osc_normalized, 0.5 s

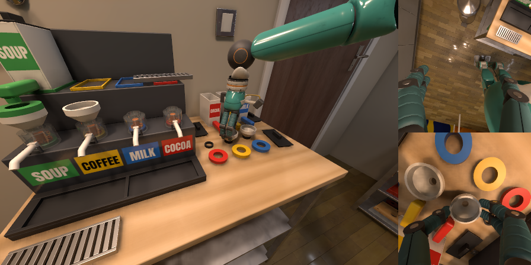R 432 -393 43, 1 0 -100, -39 92 0, 49, tips 0 -33 145, 12 33 146, -12 34 146. L 265 339 361, 0 0 -100, 0 -100 0, 126, tips 0 75 145, 12 -74 147, -12 -74 147. Base. Head -38 31. Camera 179 -55 286, 67 -52 -52, -61 -79 0

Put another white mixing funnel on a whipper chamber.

[0.033, 0.169, 0.301, 0.000, 0.000, 0.000, 0.45, 0.000, 0.000, 0.000, 0.000, 0.000, 0.000, 0.000, 0.000, 0.000, 0.000, 0.000, 0.000, 0.000, 0.000, 0.000, -1.00, 0.000, 0.000, 0.000, 0.000, 0.000, 0.000, 0.000, 0.000, 0.000, 0.000, 0.000, 0.000, 0.000, 0.000]
